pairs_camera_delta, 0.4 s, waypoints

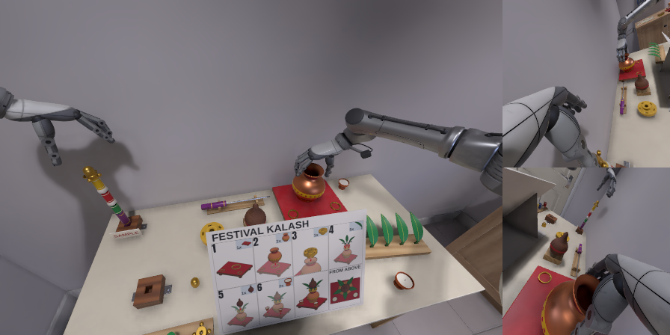R 239 24 745, -9 75 65, -99 -11 -1, 99, tips 9 -7 133, 25 109 136, 6 109 135, -11 109 131. L -432 -47 497, 10 75 65, -63 56 -54, 104, tips 9 10 133, 25 -112 135, 6 -113 135, -11 -113 131. Base. Head -4 41. Camera 1400, 0 -76 -65

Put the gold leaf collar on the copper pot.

R: position x=+1 y=-19 z=-18 rotation rx=-0.4 ry=-0.1 rz=-0.7 grip=-1 thumb thumb_x=+0 thumb_y=+0 thumb_z=+0 index index_x=+0 index_y=-1 index_z=+0 middle middle_x=+0 middle_y=+1 middle_z=+0 ring ring_x=+0 ring_y=+1 ring_z=+0 | L: position x=+0 y=+0 z=+0 index index_x=+0 index_y=+0 index_z=+0 middle middle_x=+0 middle_y=+0 middle_z=+0 | base forward=+0 left=+0 turn_left=+0.0
